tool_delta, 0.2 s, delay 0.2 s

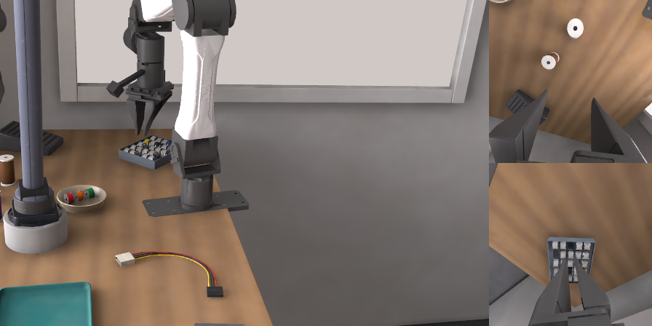R -185 493 1281, 0 100 1, -96 0 28, 14. L -487 446 1143, 0 100 2, -92 1 -40, 75. Camera 1367, 3 40 92, 100 -7 0

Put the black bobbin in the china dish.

R444490516500501525500 L500500500500500500500
